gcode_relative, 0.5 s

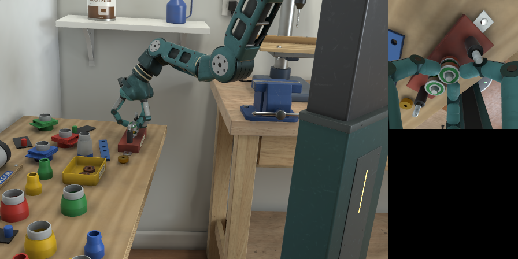R 514 54 48, 0 0 -100, -61 -79 0, 24, tips 0 -28 137, 15 9 137, -14 8 137. Base. Camera -500 880 501, 65 -69 -33, -72 -70 6

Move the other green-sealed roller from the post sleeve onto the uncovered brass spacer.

G91 G1 X0.1 Y0.0 Z0.1 A0.0 B0.0 C0.0 S50.1
M100 (thumb) 0.0 -9.0 3.7
M100 (index) 12.8 8.1 0.4
M100 (middle) -14.1 9.2 0.3
